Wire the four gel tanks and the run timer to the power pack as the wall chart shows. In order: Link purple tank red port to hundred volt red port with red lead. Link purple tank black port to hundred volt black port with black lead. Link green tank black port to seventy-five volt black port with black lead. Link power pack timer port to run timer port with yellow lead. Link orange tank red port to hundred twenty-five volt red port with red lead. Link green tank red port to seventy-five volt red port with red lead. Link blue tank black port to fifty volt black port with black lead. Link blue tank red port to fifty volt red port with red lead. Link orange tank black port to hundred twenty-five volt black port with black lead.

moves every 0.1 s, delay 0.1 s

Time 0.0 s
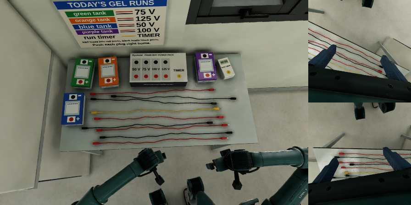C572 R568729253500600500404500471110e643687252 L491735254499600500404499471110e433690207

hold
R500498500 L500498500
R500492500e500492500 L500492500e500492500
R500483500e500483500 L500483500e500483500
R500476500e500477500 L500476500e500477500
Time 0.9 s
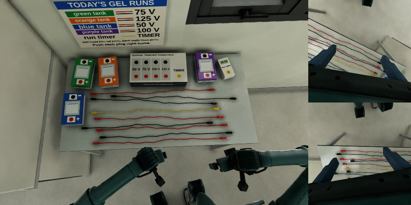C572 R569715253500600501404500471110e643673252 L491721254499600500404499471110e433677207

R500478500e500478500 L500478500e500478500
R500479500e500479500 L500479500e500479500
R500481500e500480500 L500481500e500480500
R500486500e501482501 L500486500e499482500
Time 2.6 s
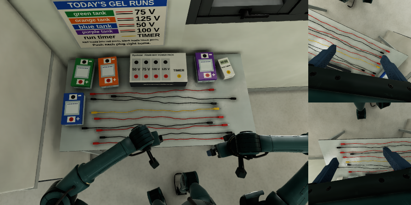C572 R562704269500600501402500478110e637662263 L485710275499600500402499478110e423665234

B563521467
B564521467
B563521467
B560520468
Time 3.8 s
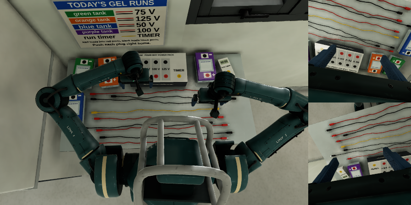C572 R552704311500600500400500497110e624662291 L478710332499600500400499497110e409665303

hold
hold
hold
hold
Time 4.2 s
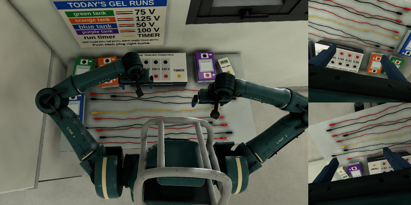C572 R552704311500600500400500497110e624662291 L478710332499600500400499497110e409665303

R501500501500500500460 L498500500500500500460
R505501509501501499460 L489501504500498500460
R510503519502503499460 L479502508501496501460
R514510526504507497460 L469506512502491503460
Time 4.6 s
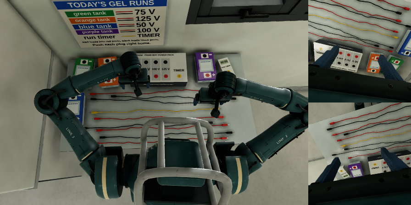C572 R554705315501600502400501499091e625663291 L474710334499600501400499494088e407666301

R516517529506511496460 L464511513503485504460
R515523528507513495460 L464517513504482505460
R514525525508513495460 L467520512505482505460
R513527522509513495460e499505503 L469523512505482505460
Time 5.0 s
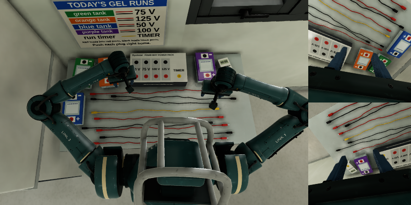C572 R561715328510599512402507519051e626666292 L457718340491599506406493468047e400669297

R512528520509513495466e499504503 L471524511504482505500
R511529519508513494500 L472526510504482505500e492507494
R511529519508512494500 L472527510504482505500e492507494
R511529519508513495500 L473527510505482505500
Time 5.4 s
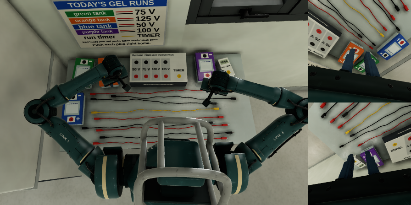C572 R566725335520596519407512536021e624669295 L447727344483598508416490447021e396673294

R511529518508513495500 L474527509504482505500
R511530517508513495500 L474528509504482505500
R511530517508512495505 L473528509504482505500
R511530517508513495500 L474528509505482505500
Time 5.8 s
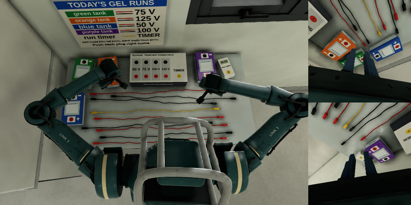C572 R570738342530592525417513554024e622673300 L436739347474596508434488426021e394678293

R511529517508513495500 L475528508505482505500
R511529517508513495500 L475528508504482505500
R510530516508513495500 L475529508504482505500
R510530516508513495500 L475529508505482505500
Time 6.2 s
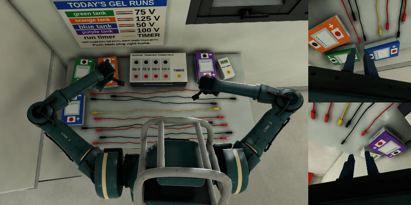C572 R575750350542586528430511570026e617679306 L425751351466594506456490411021e394683294

R511530515508512494500 L475529508505483505500
R511530515508512494500 L476529508504483505500
R510530515508513495500e482516514 L476529507504482505500e505509507
R510530515508513495500 L477529507505482504500
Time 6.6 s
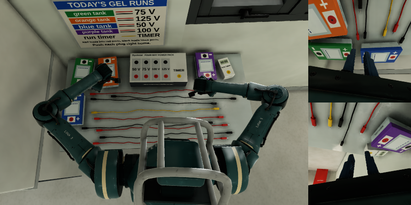C572 R580765357556578528447507585026e610686312 L414765355457590501485494401021e396688297

R510530514508512495500 L477530507505482504500
R510533513508512495500 L478533506504483504500
R508534512507511496500 L479534506503486504500
R505529508504507498500 L486530504502491503500
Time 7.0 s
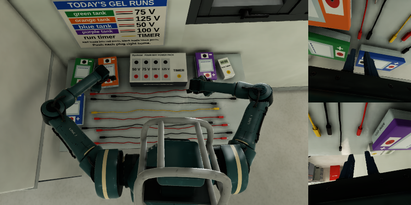C572 R583777362565572526461501592026e602696317 L406777357453588496506499400021e399695300

R502521504502502499500 L493522502
R501511501 L498511501501499501500
hold
L501500500
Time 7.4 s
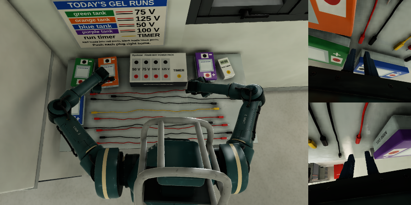C572 R584783363566571526463500593026e600700318 L404783358451587495510500400021e401698302

hold
R501501500 L499501500
R507508504 L494509499
R513516508 L489519497500501499500
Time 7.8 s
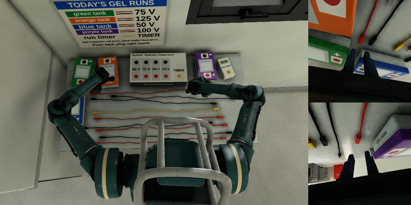C572 R586785364566571526463500593026e600700318 L402786357452587496509500400021e401699302

R512524507 L490528497
R507528504 L494532498
R503524501 L499527499
R501515500 L500518500
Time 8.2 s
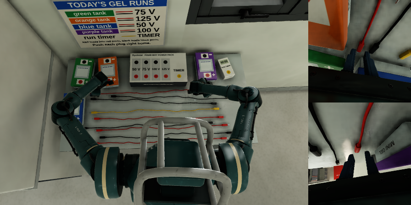C572 R589795366566571526463500593026e598706317 L400797357452588496509500400021e402705302

R499507500 L500508500
hold
R500500500
hold
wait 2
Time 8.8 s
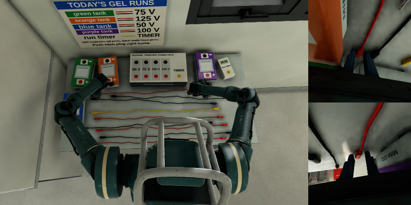C572 R589796366566571526463500593026e598708317 L400798356452588496508500400021e403706302

R499502500 L500502500
R498503500500500500474 L501503500500500500479
hold
L501502501
R499501500
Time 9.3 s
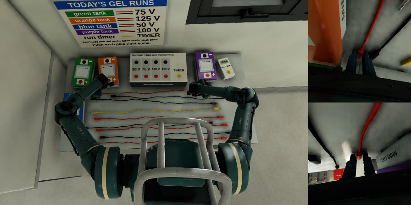C572 R588796366566571526463500593013e597708318 L400799356452588496509500400012e403706302

L501501501
R497498499500501502500 L506493501501499499500
R496494498501503505500 L512484501503498496500
R495490498503506509500 L518476502505496493500
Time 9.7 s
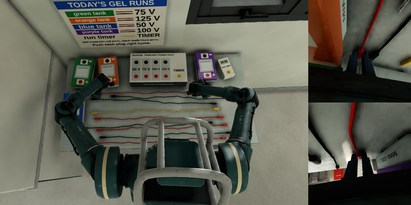C572 R587796366565572526464499593012e598707317 L402797357453588496509501400012e402704302

R495489498504509513500 L522475501507494489500
R495489499505510515500 L525478502508493487500
R495489499505510515500 L525482502508493487500
R495489498505510515500 L527485502508493487500
